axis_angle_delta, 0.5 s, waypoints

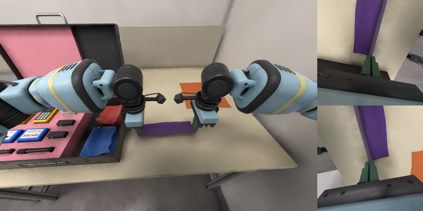R 458 -146 66, 0 1 -100, 100 5 0, 2. L 446 72 67, 0 -1 -100, -100 -6 0, 2. Base. Head 0 45. Camera 217 0 422, 71 0 -71, 0 -100 0

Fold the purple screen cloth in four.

right position: -4.1 -0.3 -3.8; rotation: -0.14 0.99 0.04 0.1; gripper: 0.1
left position: -4.1 -0.3 -3.8; gripper: 0.1
base: 0.0 0.0 0.0
